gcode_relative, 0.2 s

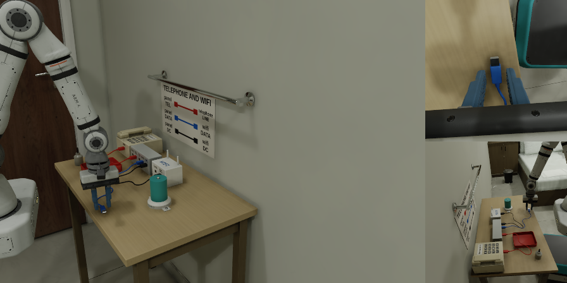R 371 -9 25, -1 0 -100, -100 -10 1, 28. Base. Camera 327 -1073 598, 35 88 -33, 93 -37 1

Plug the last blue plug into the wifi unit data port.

G91 G1 X-0.2 Y-0.3 Z-10.3
